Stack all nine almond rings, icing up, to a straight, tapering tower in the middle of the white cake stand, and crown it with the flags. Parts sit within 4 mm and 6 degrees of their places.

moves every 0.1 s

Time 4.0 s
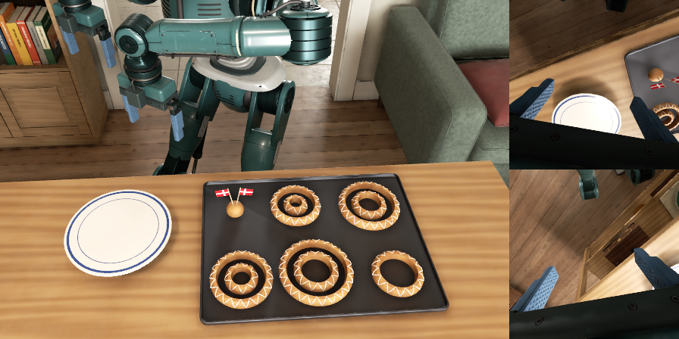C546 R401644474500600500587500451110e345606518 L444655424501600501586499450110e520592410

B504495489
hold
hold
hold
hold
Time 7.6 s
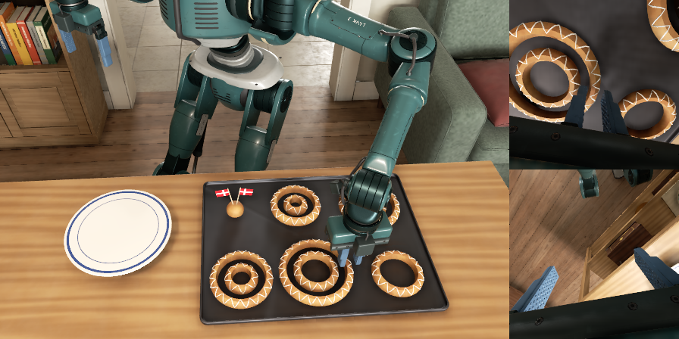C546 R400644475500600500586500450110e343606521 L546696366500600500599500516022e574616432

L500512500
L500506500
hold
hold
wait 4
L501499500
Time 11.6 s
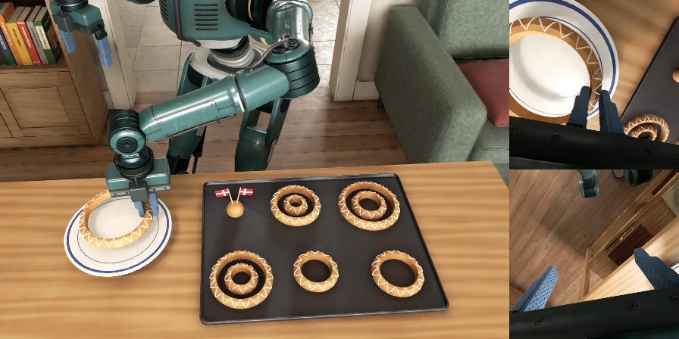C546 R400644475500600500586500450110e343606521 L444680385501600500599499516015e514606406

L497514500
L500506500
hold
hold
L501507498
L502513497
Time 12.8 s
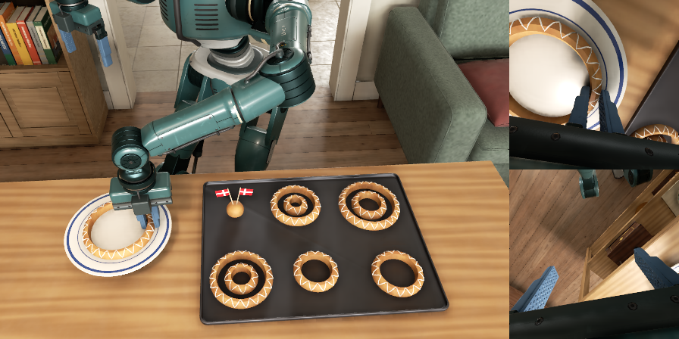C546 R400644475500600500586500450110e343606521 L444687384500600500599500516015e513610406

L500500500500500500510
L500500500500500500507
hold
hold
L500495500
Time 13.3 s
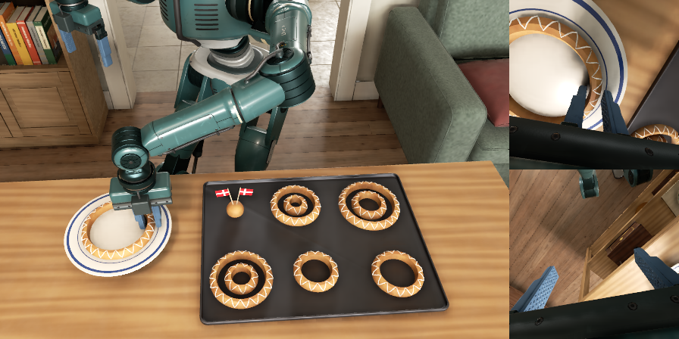C546 R400644475500600500586500450110e343606521 L444687384500600500599500516022e513610406

L500486500
L504473501500499500500
L512461503500497500500
L525462506500495500500
L539473510500495500500
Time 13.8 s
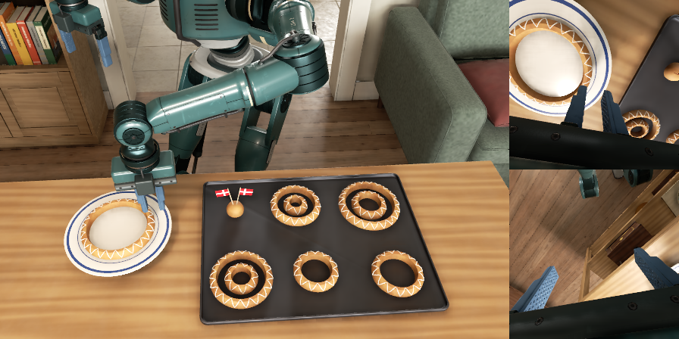C546 R400644475500600500586500450110e343606521 L449672385500600500598500520022e521603407

L549486513500495500500
L553494513500494500500e554495513
L554499513501494500500
L554502514501494499500
L555505514501494499500
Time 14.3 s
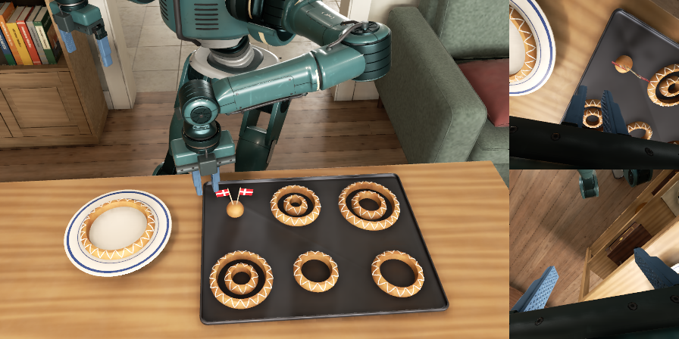C546 R400644475500600500586500450110e343606521 L477669392500600500595500530022e549602414

L554506513500494500500
L554508513500495500500
L553508513500495499500
L553509513501494499500
L553510513501494499500
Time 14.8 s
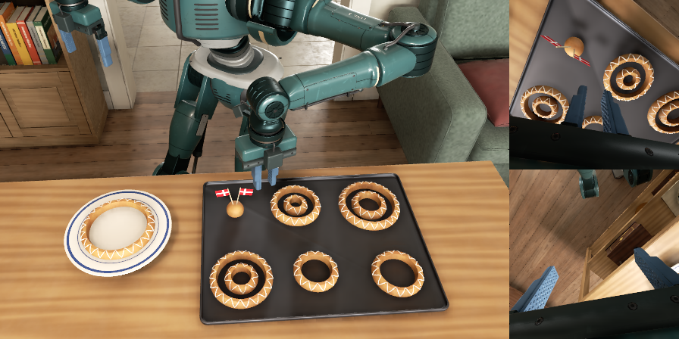C546 R400644475500600500586500450110e343606521 L507672399500600500591501540022e575612433

L553511513500494499500
L553512513500494499500
L553512513500494500500e523527552
L553512513500494500500
L552513513500495499500
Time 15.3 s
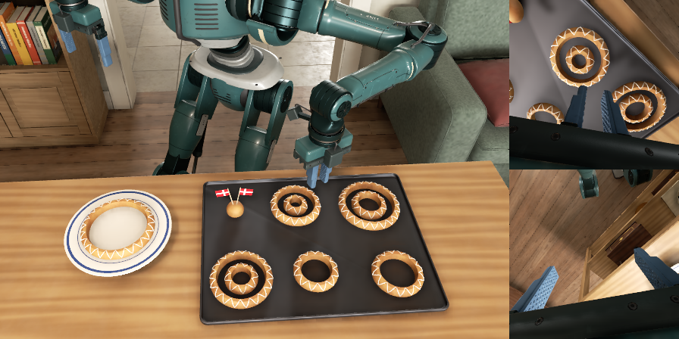C546 R401644475500600500586500450110e343606521 L535679407499600500586501550022e589626461

L552514512500495499500
L552515513500494499500e504513543
L552516513500494499500e502511541
L551517512500494499500e500507536
L549517511500494500500e499504531
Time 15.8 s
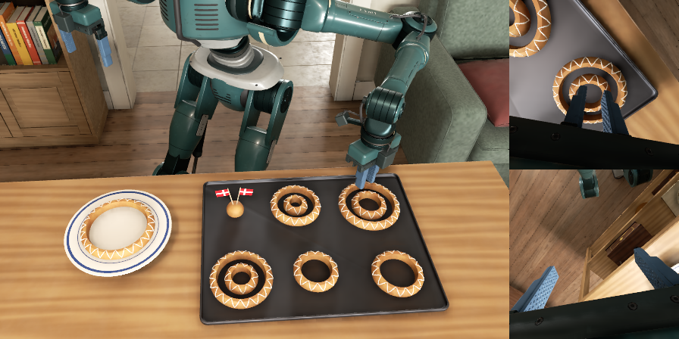C546 R400644475500600500586500450110e343606521 L564687413500600500581500559022e592632484

L540516510500496500500e498503522
L526513507500497499500e498503511
L513509503
hold
L501501500
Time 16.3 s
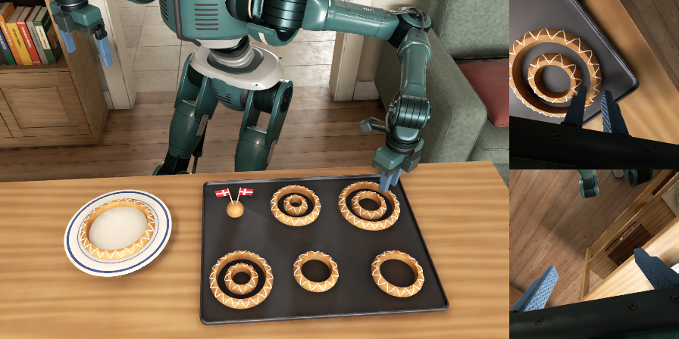C546 R400644475500600500586500450110e343606521 L576693417500600500578500563022e591633491

hold
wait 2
L500508500
L501516500
L501515500
L500509500
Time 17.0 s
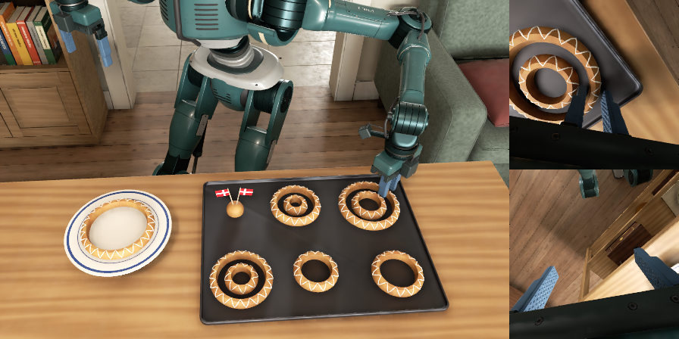C546 R401644475500600500586500450110e343606521 L577698417500600500578500563022e591633490

L500504500
hold
hold
L500500500500500500488
hold
hold
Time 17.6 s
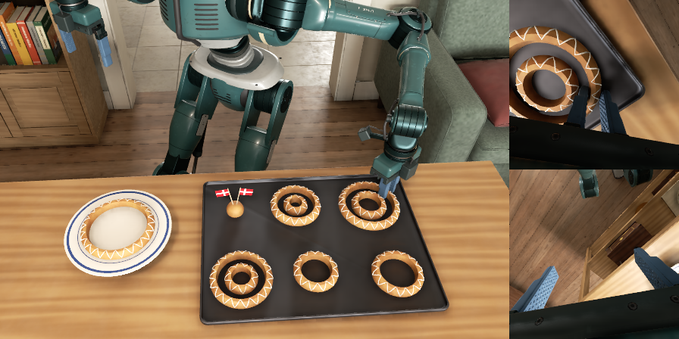C546 R400644475500600500586500450110e343606521 L577699417500600500578500563015e591633490

hold
L500498500
L500490500e499503501
L498480500
L488468498
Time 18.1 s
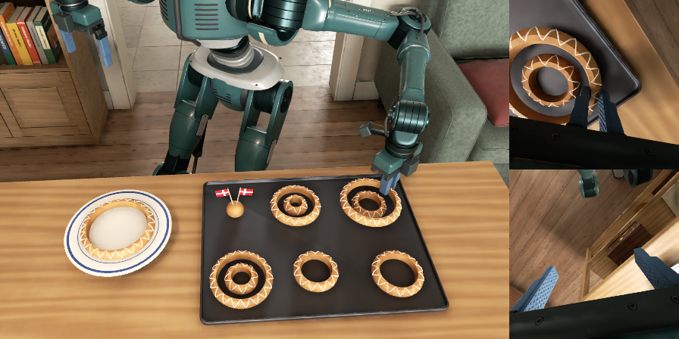C546 R401644475500600500586500450110e343606521 L576695417501600500578500563014e591633491

L475460496e502494489
L462464493e502497480
L454473491e501497471
L449481490501500501500e501493465
L447485490e499492460
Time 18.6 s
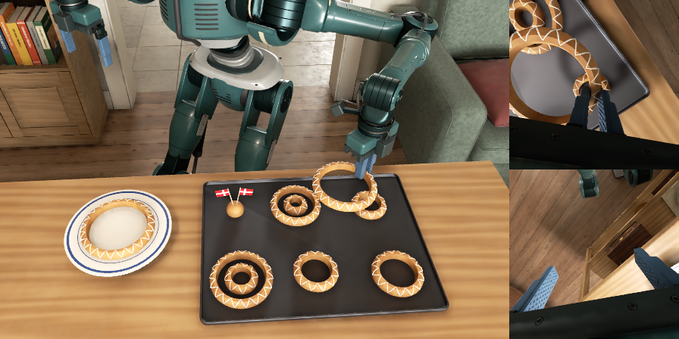C546 R401644475500600500586500450110e343606521 L556678413501600500578499563014e592630479

L446488490500500501500e497490458
L445489490e493488454
L445491490
L445493489
L445495490
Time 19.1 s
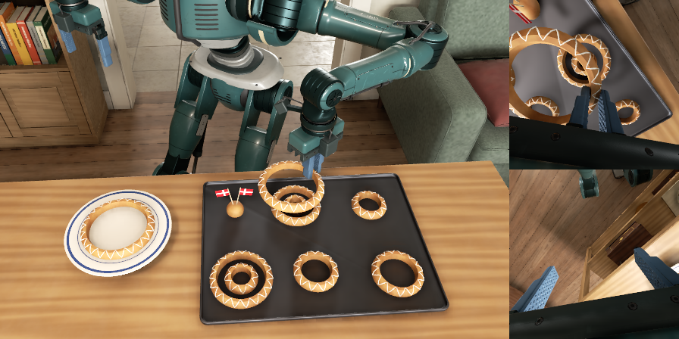C546 R401644475500600500586500450110e343606521 L526673407501600500578499563014e586621452

L445495490
L444496489
L444497489
L445499489
L445499489e455480463
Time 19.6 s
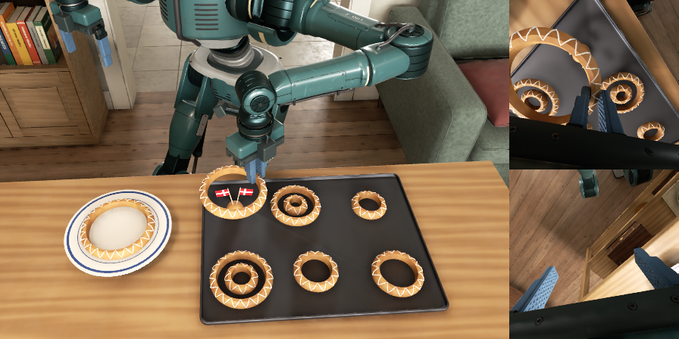C546 R400644475500600500586500450110e343606521 L496671402501600500578499563014e567609425

L444500489500500502500e451482467
L444501488e450486472
L444503489
L445504489
L445506489
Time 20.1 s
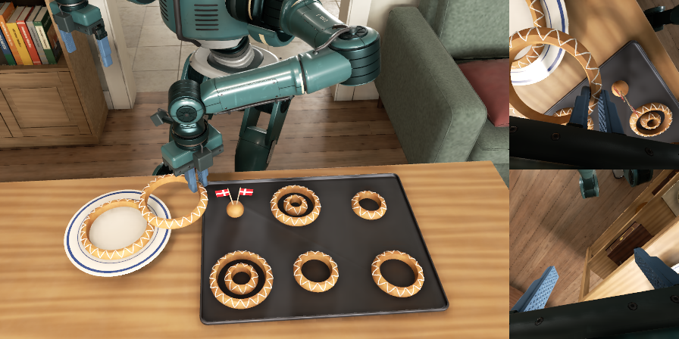C546 R400644475500600500586500450110e343606521 L466672397501600501578499563014e539602410

L445508488
L447512488
L453515490
L468515493
L483514495
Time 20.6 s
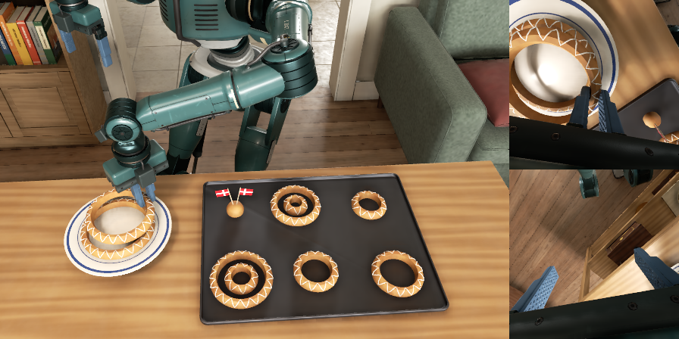C546 R400644475500600500586500450110e343606521 L441679392501600501578499563014e513606406

L494508497
hold
L500500499
hold
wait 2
L501506500
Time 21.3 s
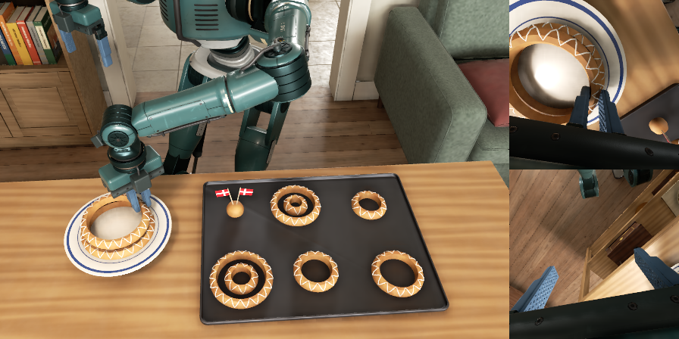C546 R400644475500600500586500450110e343606521 L439681391500600500578500563014e511608406

L501511500
L500508500
hold
L500500500
hold
hold
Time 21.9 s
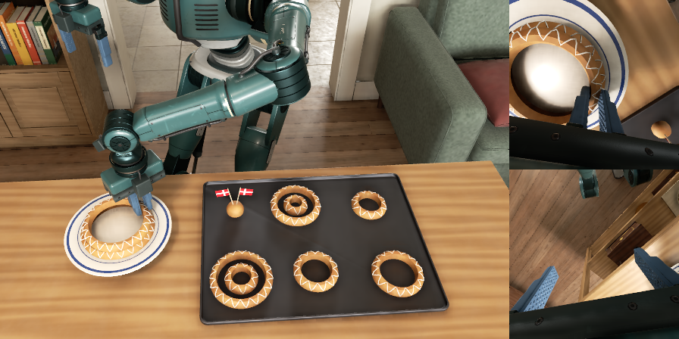C546 R400644475500600500586500450110e343606521 L439684391500600500578500563014e511609406

hold
L500501500
hold
hold
L500500500
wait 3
L500500500500500500510
L500500500500500500508
hold
hold
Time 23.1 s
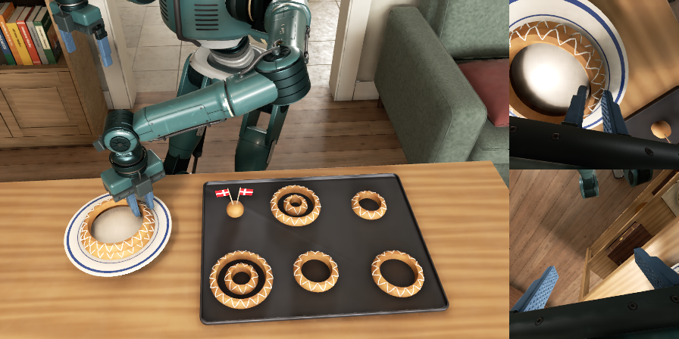C546 R400644475500600500586500450110e343606521 L439684391500600500578500563022e511609406

L500497500
L500488500
L506479498
L518474494
L531478489
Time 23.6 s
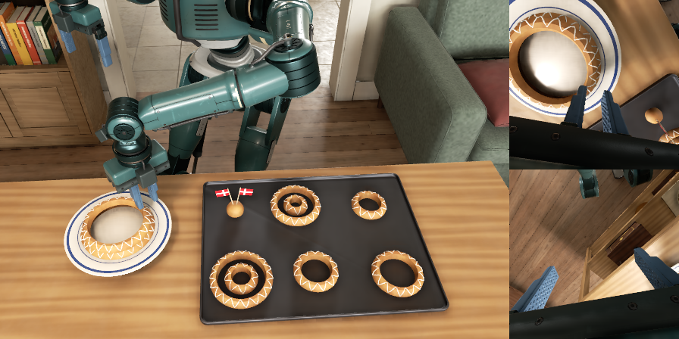C546 R400644475500600500586500450110e343606521 L444675390500600500578500563022e515605406

L543492484
L550505481
L552511481
L551513482e538505508
L551515482e536505510
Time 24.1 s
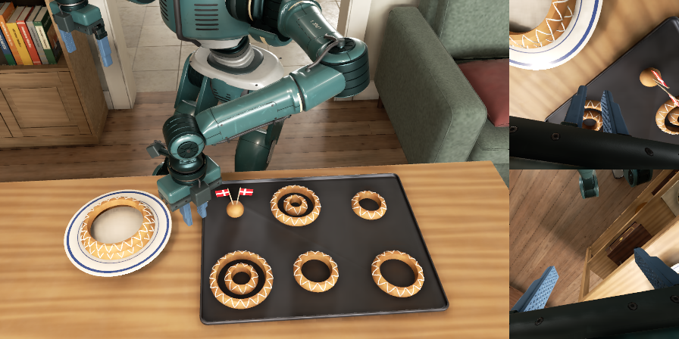C546 R400644475500600500586500450110e343606521 L471678380499600500578500563022e537607409

L550517481e533506511
L550519481
L549520482
L547522483
L540521485
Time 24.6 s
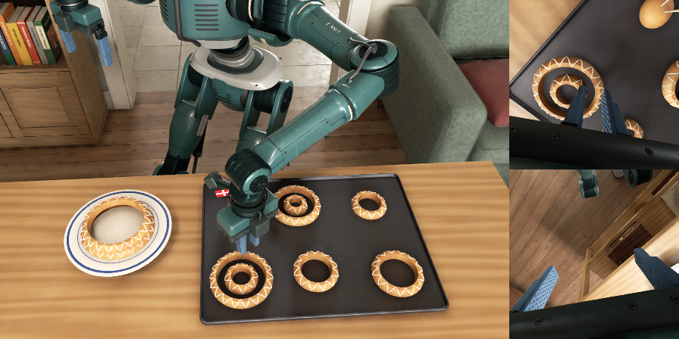C546 R401644475500600500586500450110e343606521 L497689370499600501578500563022e553612415

L526517490
L513511495
L505505498
hold
hold
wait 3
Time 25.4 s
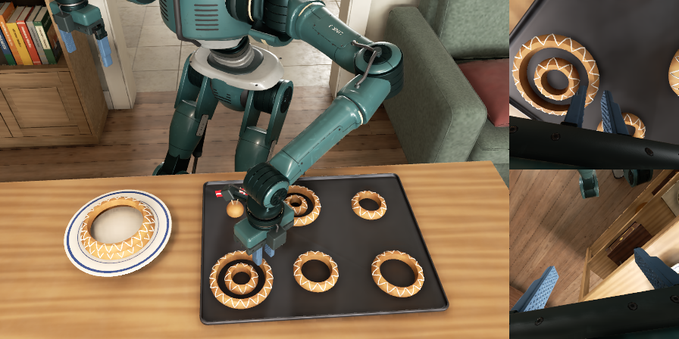C546 R400644475500600500586500450110e343606521 L503693368500600500578500563022e556614417

L498500500
hold
hold
hold
L501508500
L501516500
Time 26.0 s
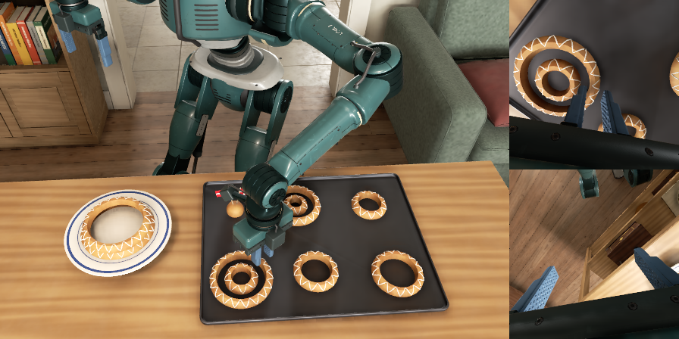C546 R400644475500600500586500450110e343606521 L502694368500600500578500563022e555614416

L501515500
L500509499
L500504500
hold
hold
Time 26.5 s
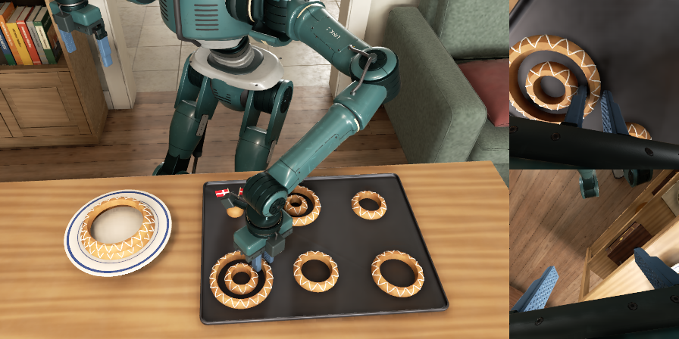C546 R400644475500600500586500450110e343606521 L503699368500600500578500563022e554616416

hold
L500500500500500499488
hold
hold
hold
L500495500
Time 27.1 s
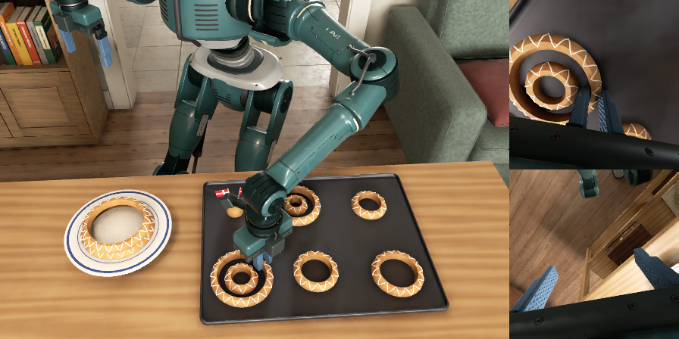C546 R400644475500600500586500450110e343606521 L503699368500600500578499563015e554616416

L500487500
L496474501
L490460503
L481455506e498483500
L472459510
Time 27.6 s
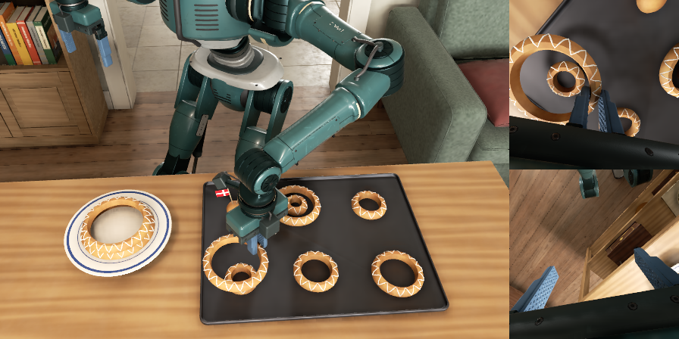C546 R401644475500600500586500450110e343606521 L498683369500600500578500563015e555611416

L463467513500500500500
L457475515
L454482516
L452487516
L451492517e465491489
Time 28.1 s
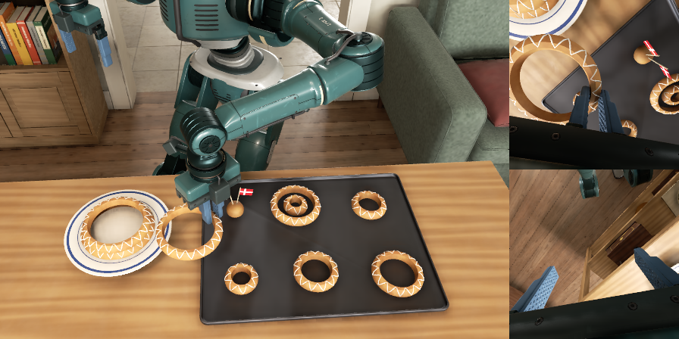C546 R400644475500600500586500450110e343606521 L475671377501600500578499563015e542605411

L450496517e462492490
L450500517e462495492
L451504517
L452508516
L454512516
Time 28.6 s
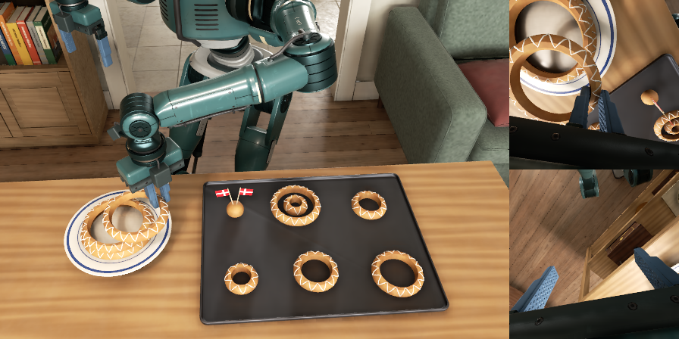C546 R400644475500600500586500450110e343606521 L448671387501600500577499563015e520603407

L464515512
L479515507
L491511503
hold
hold
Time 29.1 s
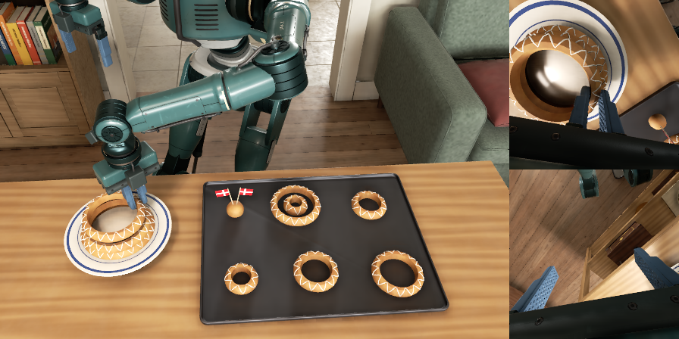C546 R401644475500600500586500450110e343606521 L438678390501600500578500563015e510607406

hold
hold
hold
L501500499
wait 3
L501505501
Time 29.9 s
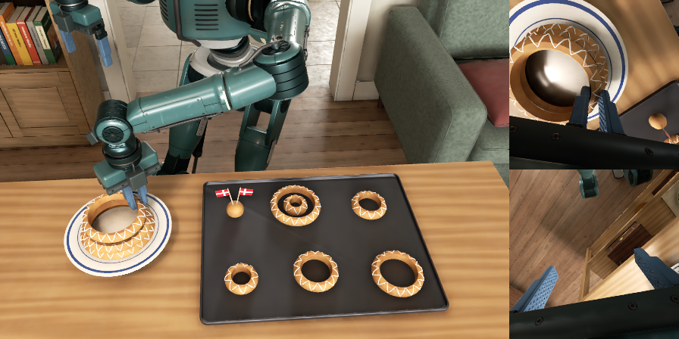C546 R400644475500600500586500450110e343606521 L438678390500600500578500563015e510607406

L501509501
L500507500
L500503500
hold
hold
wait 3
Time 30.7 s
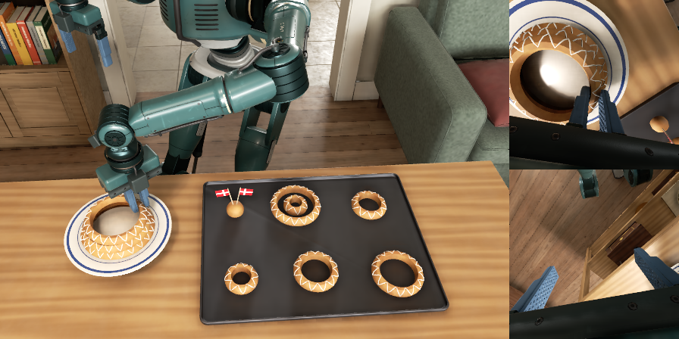C546 R400644475500600500586500450110e343606521 L438680390500600500578500563015e510608406

L500500500500500500510
L500500500500500500507
hold
hold
L500499500
L500491500
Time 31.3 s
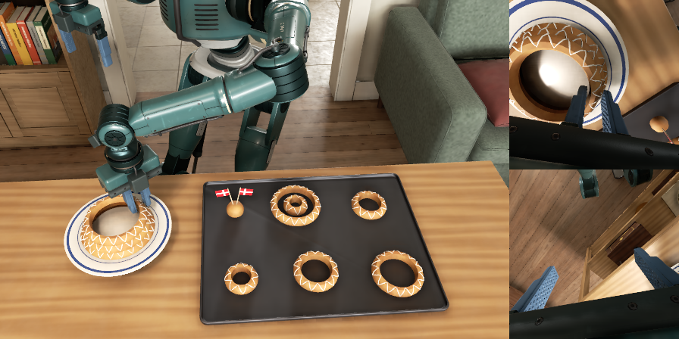C546 R400644475500600500586500450110e343606521 L438680391501600500578500563022e510608406

L502480500
L511467503
L523461506e527478503
L537468509
L547480512
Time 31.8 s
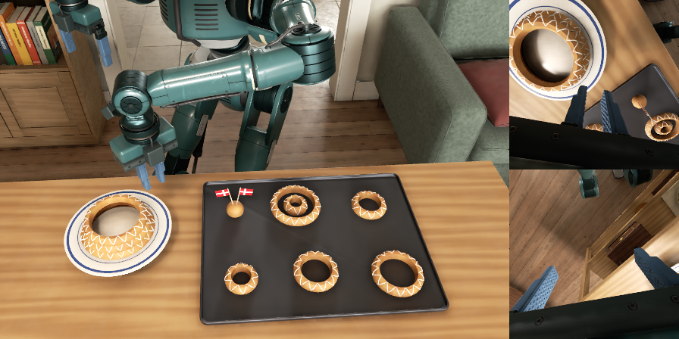C546 R400644475500600500586500450110e343606521 L450664393500600500578500563022e521600407

L551492514
L553499514
L554505514
L554509514
L553512514
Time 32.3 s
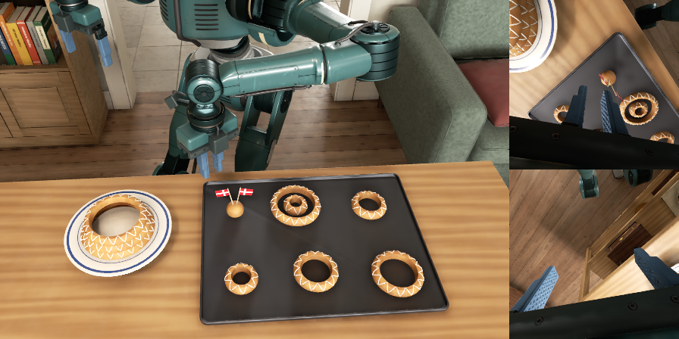C546 R400644475500600500586500450110e343606521 L479665401500600500578500563022e550603415

L552514514
L551516513500500500500
L551518513
L550520513
L549522513
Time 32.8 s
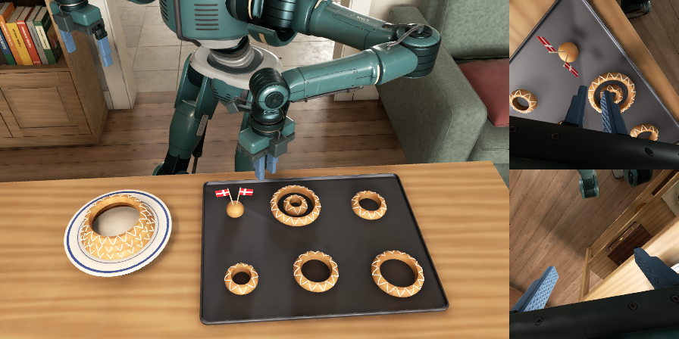C546 R401644475500600500586500450110e343606521 L507674408499600500578501563022e575613434

L548524512
L547526512e526520548
L543529511
L537531510
L526526507
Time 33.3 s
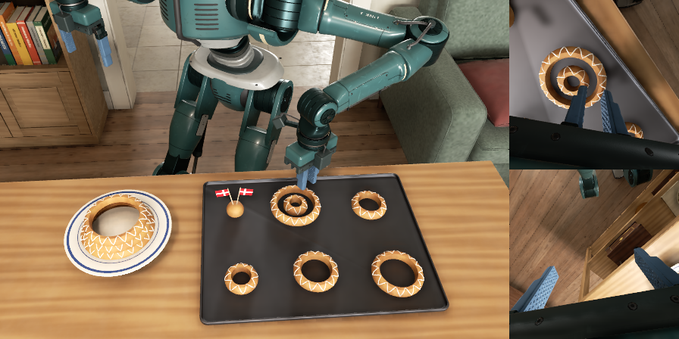C546 R401644475500600500586500450110e343606521 L530690414499600500578500563022e589623458

L513518503
L504509500
hold
hold
L500500500
L500502500
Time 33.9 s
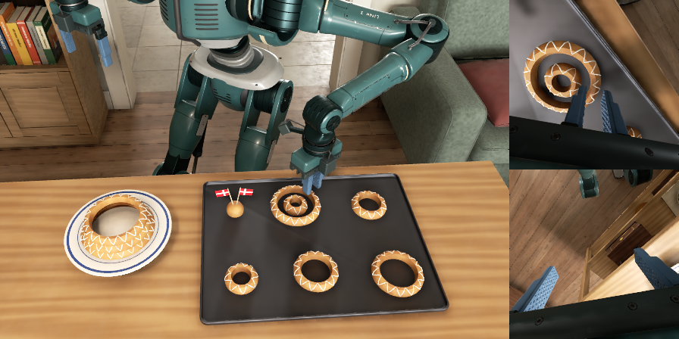C546 R400644475500600500586500450110e343606521 L532693414500600500578500563022e590623461

L500509501
L500516501
L501515500
L501510500
hold
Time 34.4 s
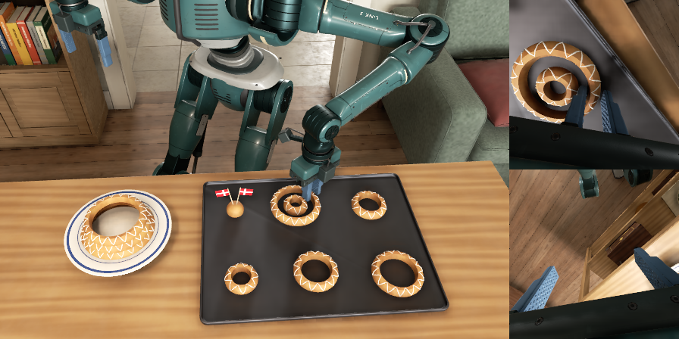C546 R401644475500600500586500450110e343606521 L532699415500600500578500563022e589622459

hold
hold
hold
L500500500500500500489
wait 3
L500499500
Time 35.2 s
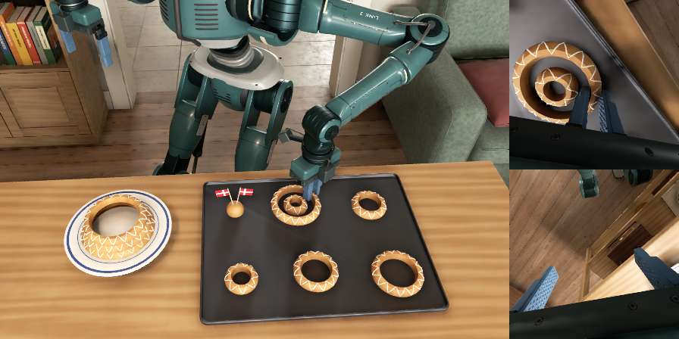C546 R400644475500600500586500450110e343606521 L532699415500600500578500563015e589622459

L500491500500500500495
L499480500
L496466499
L491455497
L482453495e494500484
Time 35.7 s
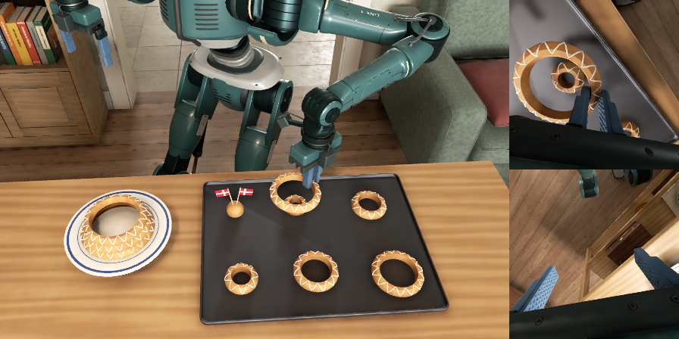C546 R401644475500600500586500450110e343606521 L530685414500600500578501563015e590622460

L473457493e488498470
L464463490
L458470489
L454476488
L452481487
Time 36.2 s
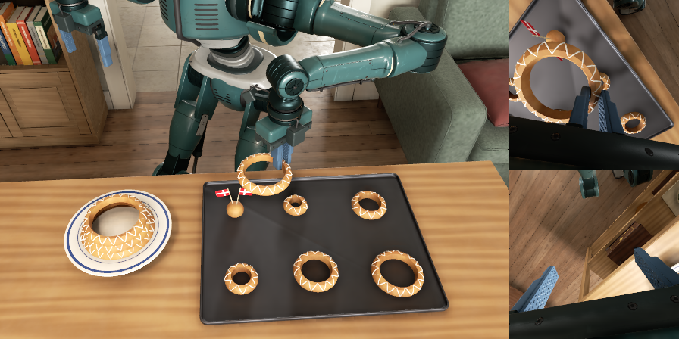C546 R400644475500600500586500450110e343606521 L510667409501600500578500563015e579615439

L450486486
L450490487
L449493486
L449495486
L449498486
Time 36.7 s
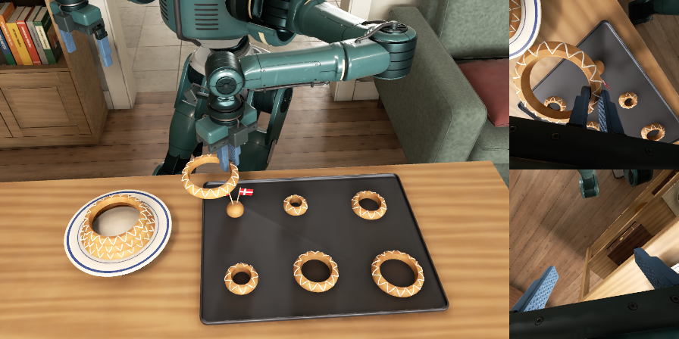C546 R401644475500600500586500450110e343606521 L483661402501600500577499563015e556604418

L449500486
L449503486
L449506486e450495485
L450509486e451496489
L451511486e451501492
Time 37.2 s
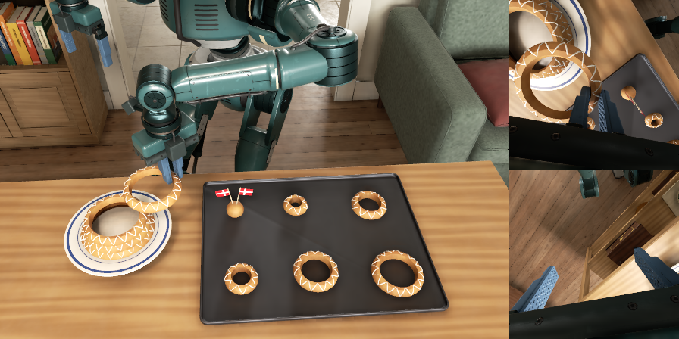C546 R400644475500600500586500450110e343606521 L455664394501600500577499563015e529601408

L454516486
L459521488
L473520491
L487516495
L497509497
